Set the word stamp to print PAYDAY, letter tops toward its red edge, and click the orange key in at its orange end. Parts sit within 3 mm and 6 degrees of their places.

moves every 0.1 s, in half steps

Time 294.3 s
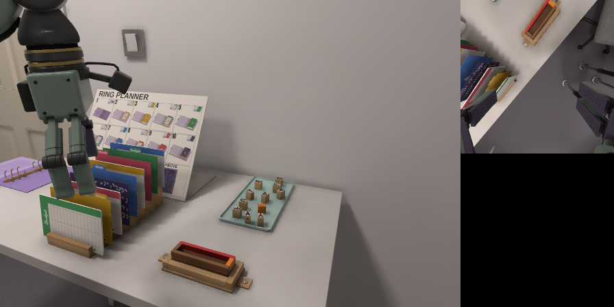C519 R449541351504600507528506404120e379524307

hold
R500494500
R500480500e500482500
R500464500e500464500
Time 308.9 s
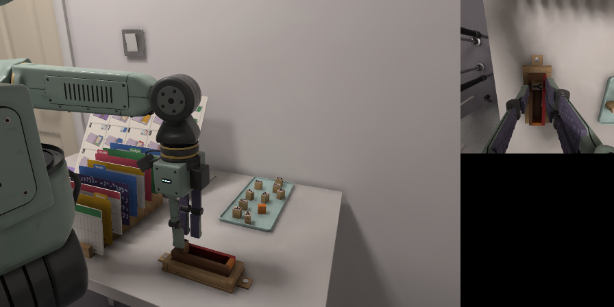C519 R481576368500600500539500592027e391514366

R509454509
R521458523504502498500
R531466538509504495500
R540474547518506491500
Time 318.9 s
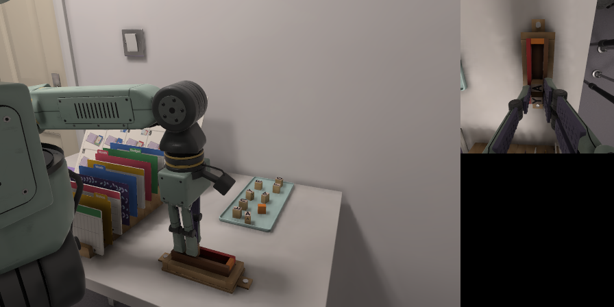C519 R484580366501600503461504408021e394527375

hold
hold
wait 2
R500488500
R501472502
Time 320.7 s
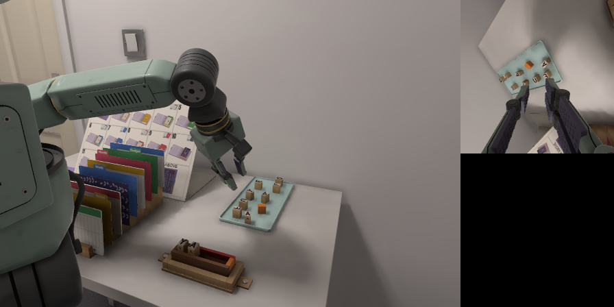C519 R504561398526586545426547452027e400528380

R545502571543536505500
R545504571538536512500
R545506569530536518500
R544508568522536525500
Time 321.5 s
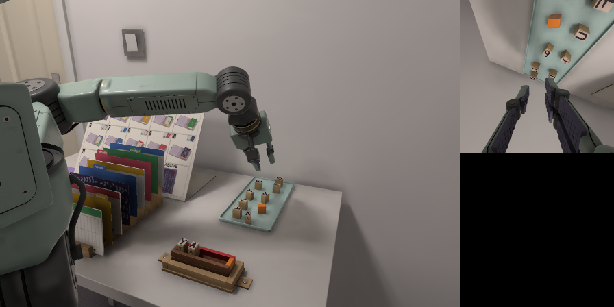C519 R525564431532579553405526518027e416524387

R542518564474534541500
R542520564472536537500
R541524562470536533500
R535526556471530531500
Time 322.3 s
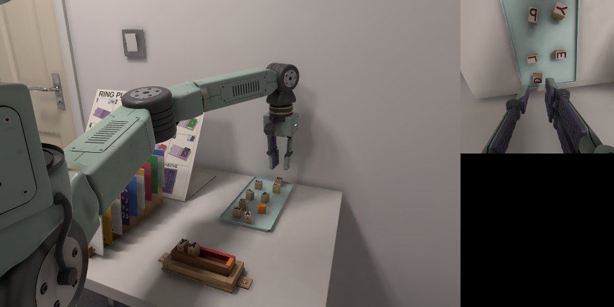C519 R539575453507599509415501553027e464529394

R501518502
hold
hold
hold
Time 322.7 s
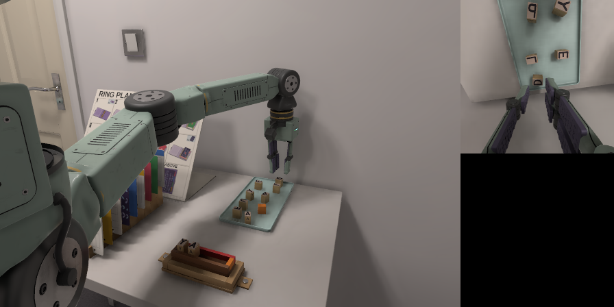C519 R540579453506599509416500554027e464530394

R498516501
R498530501
R501530502
R503520501
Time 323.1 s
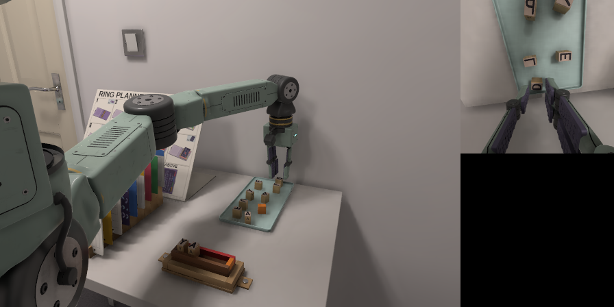C519 R539583453506599509416500554027e463532395

R500510500
hold
R500502500
R502502499500500500491
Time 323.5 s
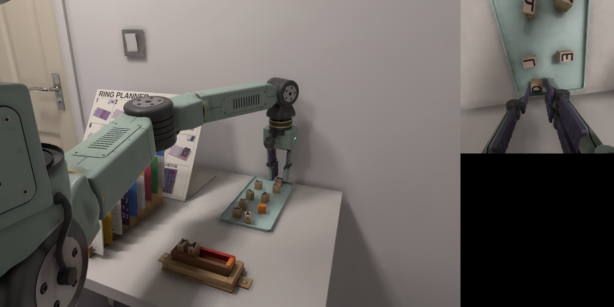C519 R539585453506599509416500554027e463533395

hold
hold
hold
hold
R500498500500500500497
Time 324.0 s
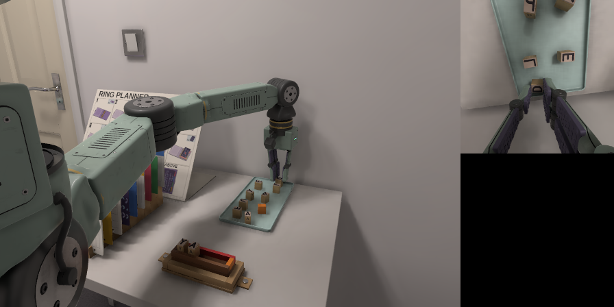C519 R540585453506599509416500554020e463533395

hold
R500500500
hold
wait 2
R500492500
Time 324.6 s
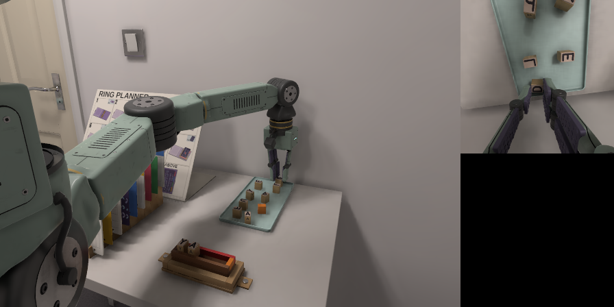C519 R540585453506599509416500554020e463533395

R500480500
R499466498
R499456498502498499500
R499450498506488495500
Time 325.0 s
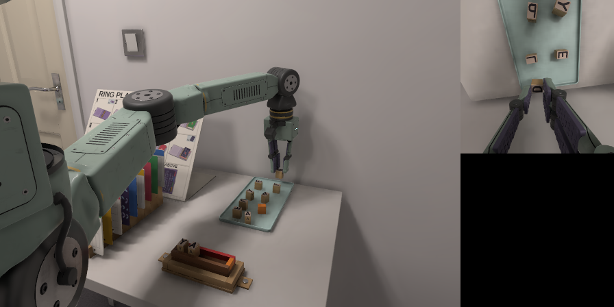C519 R539577453507599510415500552020e463530394

R497450495511476490500
R493450490516460483500
R488454481519448475500
R485458474518442469500
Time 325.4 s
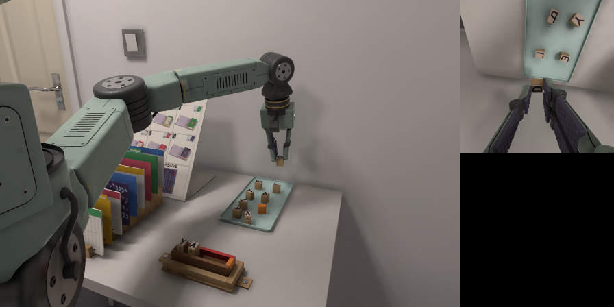C519 R538567450515595526403509523020e451523394

R484462470513438464500
R483466466511438461500e419488487
R481472463510438459500
R480474461506440454500
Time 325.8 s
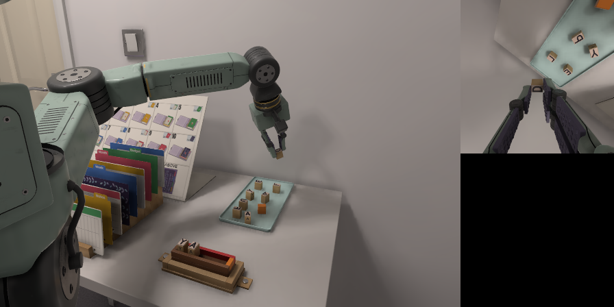C519 R534559442527586544410538481020e433520391

R479476459505444453500
R476480458501444450500
R478482457499448449500
R478486457492448450500e452522489
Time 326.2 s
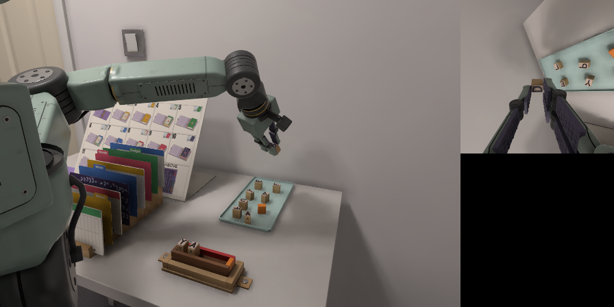C519 R529555433536573558445567450020e419520387

R477488456485448449500
R475490456478448453500
R475492456473448456500
R477494456472450458500
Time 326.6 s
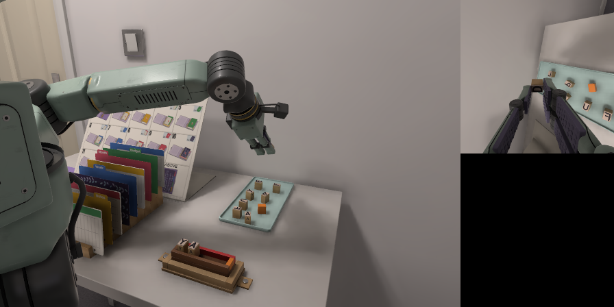C519 R523552423538570561494567426020e411525385

R476498454469450457500
R474498453468448456500
R474500455469446457500
R476500454469446457500
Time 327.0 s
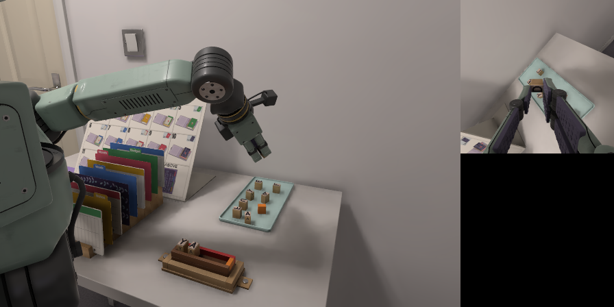C519 R518552414538571560538547420020e407530385

R476502454470448459500
R474502453471448456500
R476500454472448458500
R476502454470448459500
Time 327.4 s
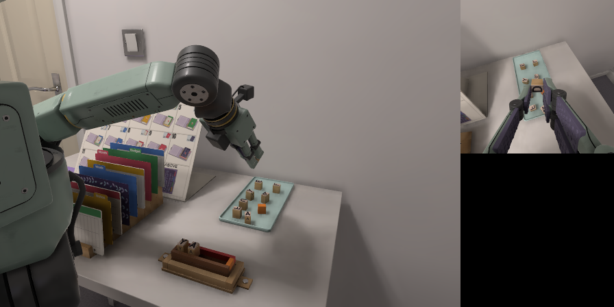C519 R512552402538572559580507440020e405535384

R477504456468448460500
R474506455465446462500
R476506454459448469500e494492496
R475508452454448476500e494470492
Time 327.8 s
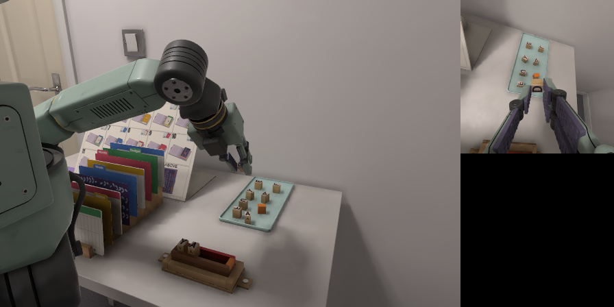C519 R507553393536576554593475473020e403538384

R475510452448448482500e495466491
R476512454444450491500e493452486
R475512452443448498500e499452489
R475514452445446503500e504466495
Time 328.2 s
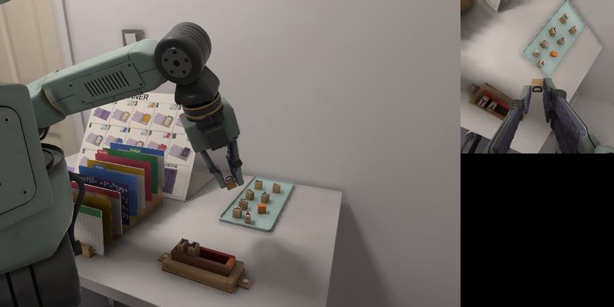C519 R501556381524593529590468530020e402529381

R476516454448444504500e505478497
R474518455454440506500e490458480
R474520455459438508500e482446469
R477524456463438508500e482460473
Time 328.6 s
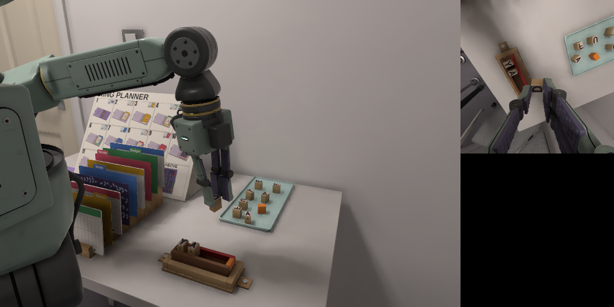C519 R495560371512599504566489574020e400520377

R480528461470440507500e485480480
R480536465479452506500e486492485
R485538472487470505500e486504491
R491542482493486504500
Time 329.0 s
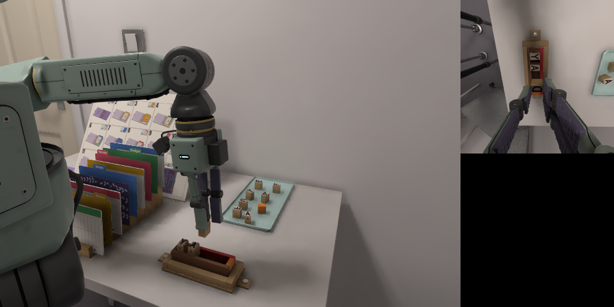C519 R491568364508599493540503592020e397518374

R496542493498496501500
R499532498
R500520500
R501508502500500500500
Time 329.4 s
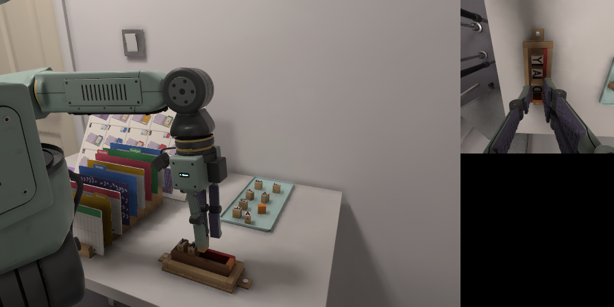C519 R491574364508599493539504592020e396520374

R500502500
hold
hold
hold
R498504501
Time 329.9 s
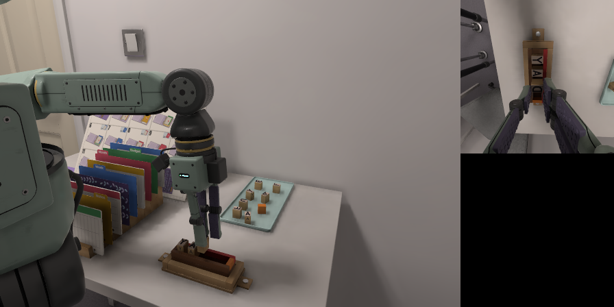C519 R491574364508599493539504592020e396520374

R496508502
R496510502
R496508502
R496506502
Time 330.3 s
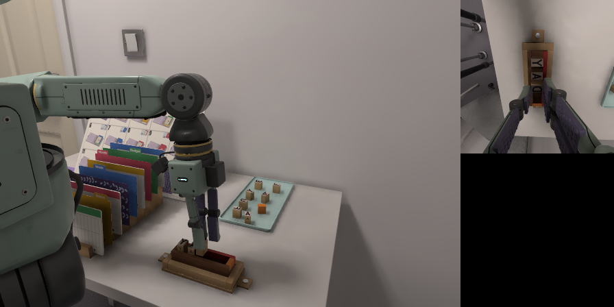C519 R490576364508599493539504592020e395521374

R498506501
R498506501
R498506501
R496504502
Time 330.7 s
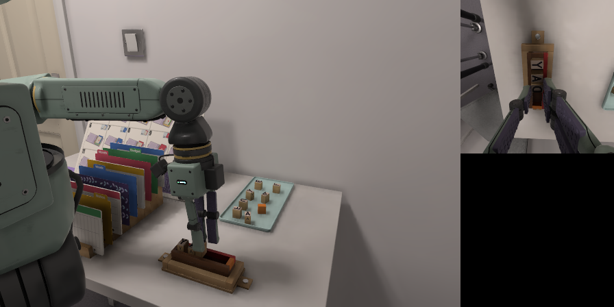C519 R490577364508599493539504592020e395522374

R493504504
R491504505
R490504503
R490504503
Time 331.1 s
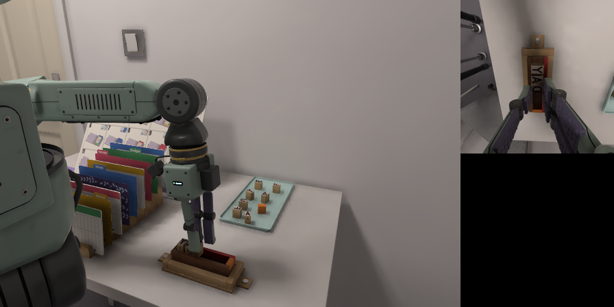C519 R488578365508599492539504592020e393523372

R495506503
R498508501
hold
hold
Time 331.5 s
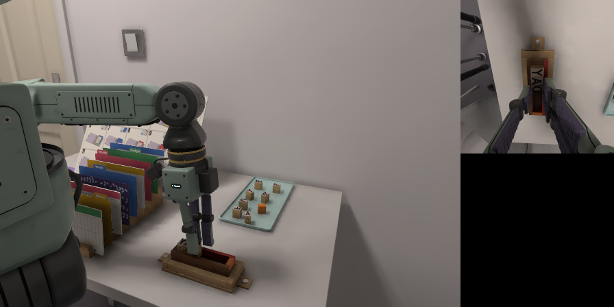C519 R487580365508599493539504592020e392524372

hold
R500500500500500500507
hold
hold
hold
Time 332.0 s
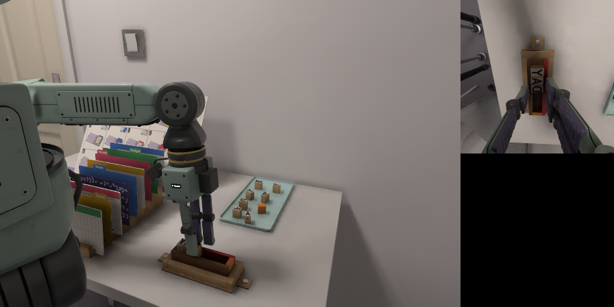C519 R487580365508599493539504592027e392524372

hold
hold
R500488500
R501476502e503496501
R503460505e504488500
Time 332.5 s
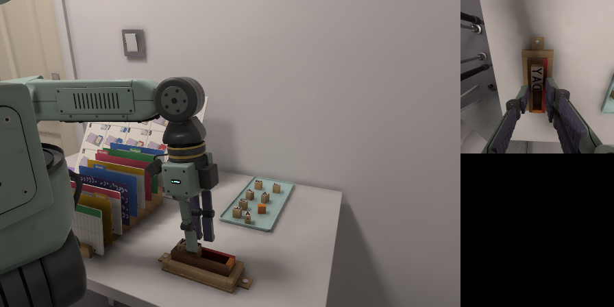C519 R487577365508599493539504592027e392523372

R506448512500502500500e510482502
R514450531508512498500
R520462548517522494500
R527476561529536492500
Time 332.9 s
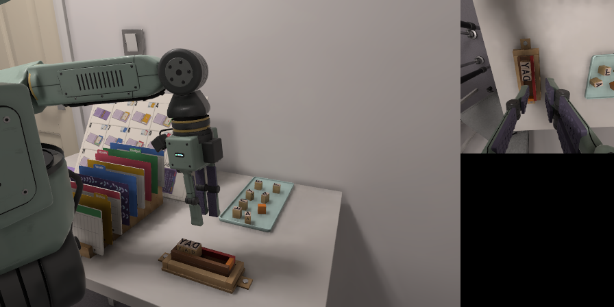C519 R490567372510599498547497588027e395520373

R529486566542546490500
R530494568552550491500
R528498569557550493500
R528500569558552499500
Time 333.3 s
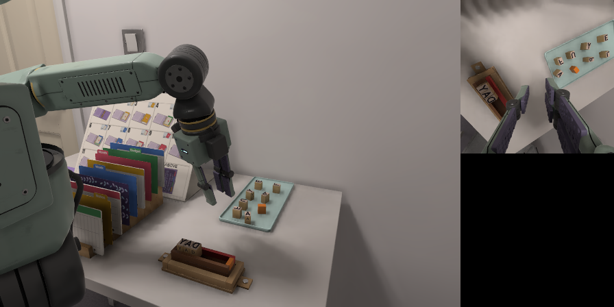C519 R497565386521594528573466559027e395522374

R528502569557552507500
R530502568552554514500
R529504566543556523500
R529506566528558533500
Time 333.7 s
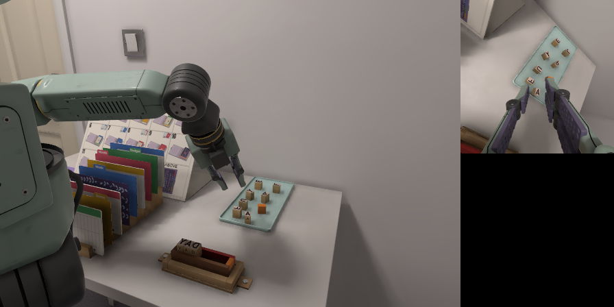C519 R503565401528581551592462510027e396524375

R528508562509558540500
R528510562493558544500
R527514561484556544500e565492539
R527514561479556542500e577502544
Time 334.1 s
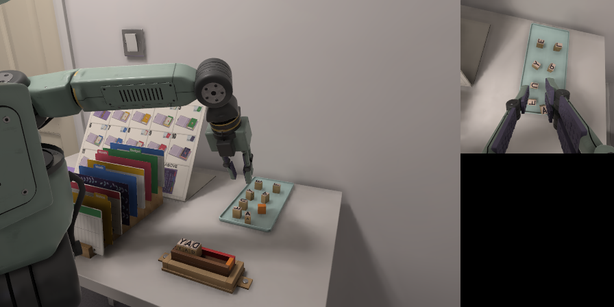C519 R509567415521590538595491468027e407521382

R524516560474556538500
R525520557470556533500
R524524555470554529500
R520532548474542520500
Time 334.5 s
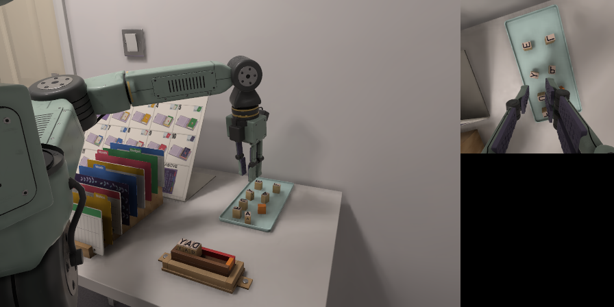C519 R514571426508599514577503436027e427524391

R514538536480528515500
R507534519490514507500
R503524505
R498512501500500500500
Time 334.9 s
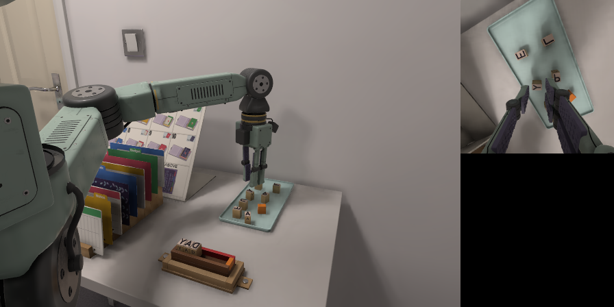C519 R517579433500600500564500423027e436528394

hold
R500500500
hold
R500502500
R500516500
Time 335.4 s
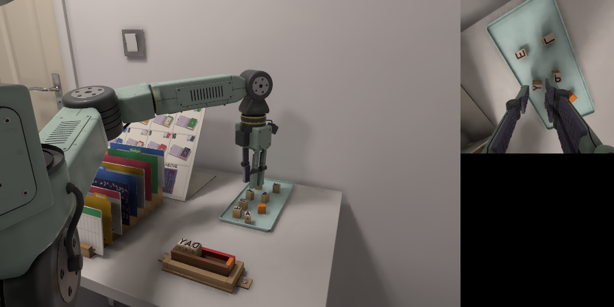C519 R517579433500600500564500423027e436528394

R500528500
R501528502
R501520502
R500514500
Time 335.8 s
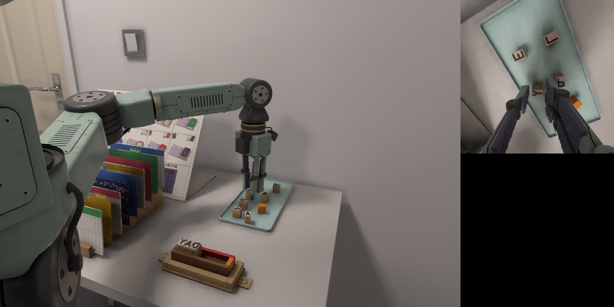C519 R517585433500600500564500423027e436531394

hold
hold
R500498500500500500491
hold
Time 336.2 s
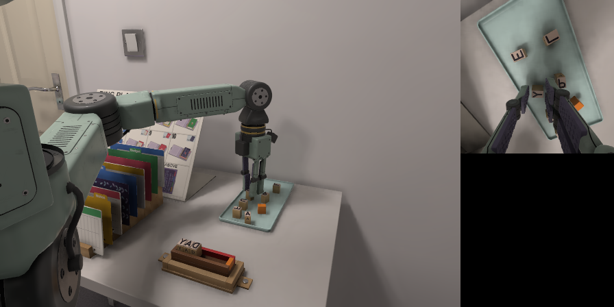C519 R517585433500600500564500423026e435531394

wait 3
R500500500500500500497
hold
hold
R500488500
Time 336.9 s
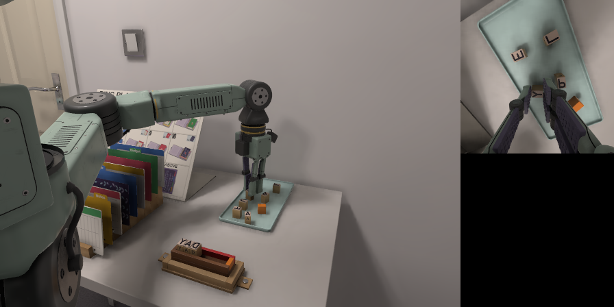C519 R517585433500600500564500423020e435531394

R500474500
R502454499
R501440497502502499500
R496430493511506495500
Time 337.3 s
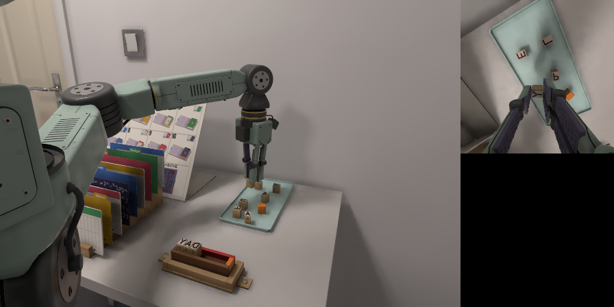C519 R517576433500600500563500423020e436526393

R494430488520510492500
R490436471529516487500
R486450455536522484500
R482458447540526486500e413488466
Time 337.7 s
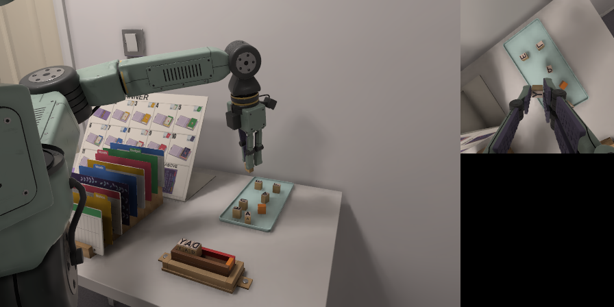C519 R514561425513596525553515416020e423519388

R478462439541528488500
R479472437539526489500
R479478437538526492500
R477480433533528499500
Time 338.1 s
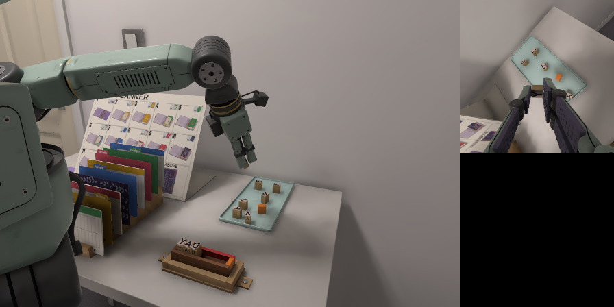C519 R509555411527583549537538415020e405518379

R477482433525526505500
R479488432516526510500
R476492431507528514500
R475494430498528521500
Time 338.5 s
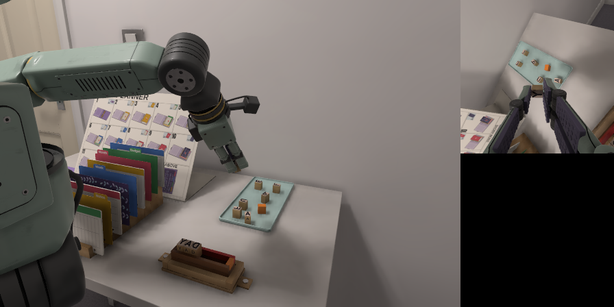C519 R504552396531579552516550415020e396517373

R475496430489528526500
R474498428477526530500
R473500426469526532500
R474506423462526535500
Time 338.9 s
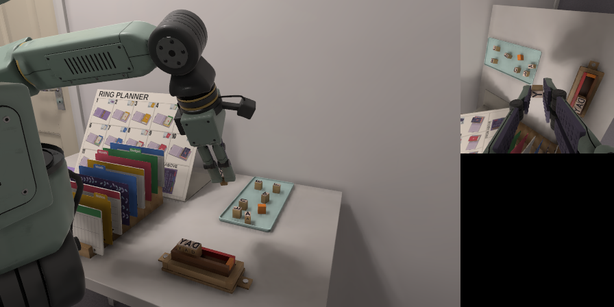C519 R498552380521592533488536407020e397514371

R475512425459524534500
R476524431464526530500
R479538441470526524500
R483554455480520517500
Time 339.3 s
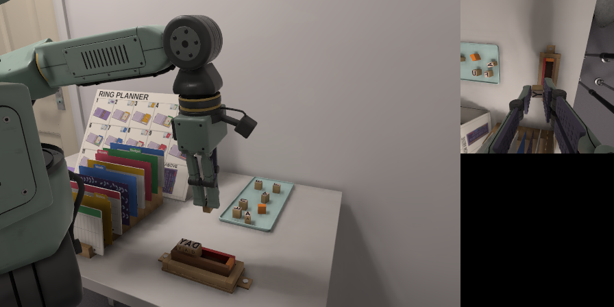C519 R493557367506599510468511406020e402514376

R490564467488516511500
R495564482494508505500
R500560496
R500544500
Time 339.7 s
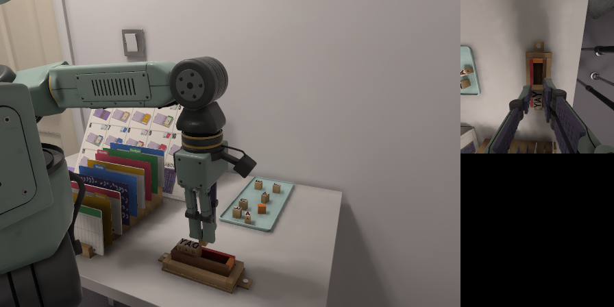C519 R492572363501600504461504408020e403519379

R500528500
R500512500
hold
R500500500
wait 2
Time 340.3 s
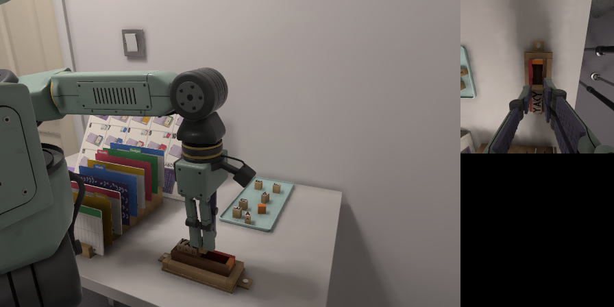C519 R492574363501600504461504408020e403521379

R498504501
R496510502502500499500
R496510502
R497508499
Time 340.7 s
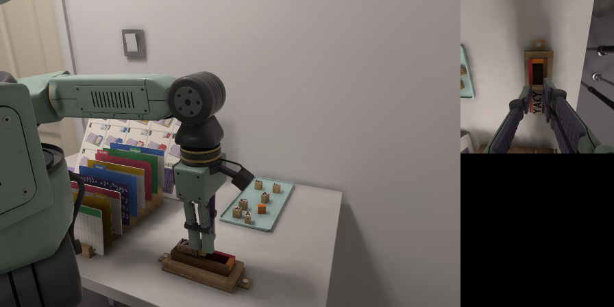C519 R491576363502600505461505408020e402522379

R498506501
R498506501
R498506501
R498504501
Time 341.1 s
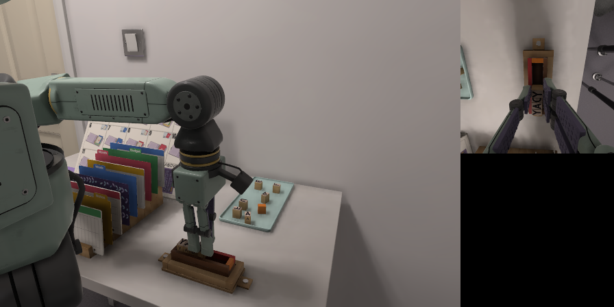C519 R491578363502600505461505408020e402522379

R498504501
R498506501
R498508501
R500510500
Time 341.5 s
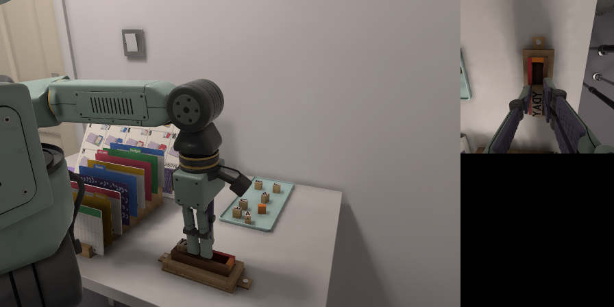C519 R491579363502600505461505408020e401523379

R500508500
hold
hold
R500500500500500500507
hold
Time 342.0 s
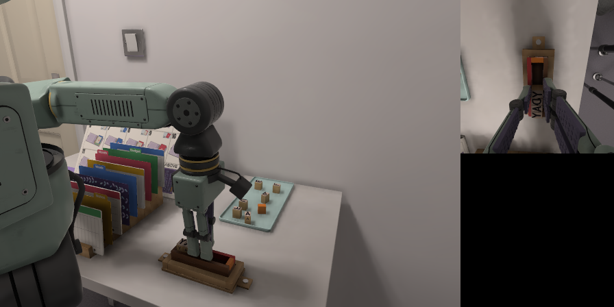C519 R491580363502600504461505408020e401523379

hold
hold
hold
hold
R500490500
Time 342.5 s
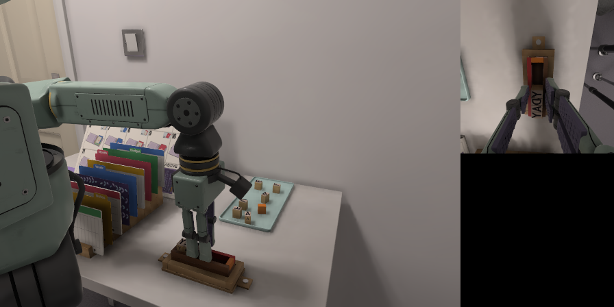C519 R491580363502600504461505408027e401523379

R500480500
R501468502
R504458507502500499500
R513460520504498495500
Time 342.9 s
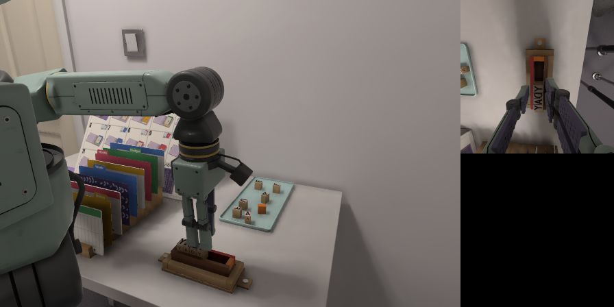C519 R491574363502600505461505408027e401521378

R521468536512496492500
R526482547521492485500
R530492550528490476500
R531496552531488473500
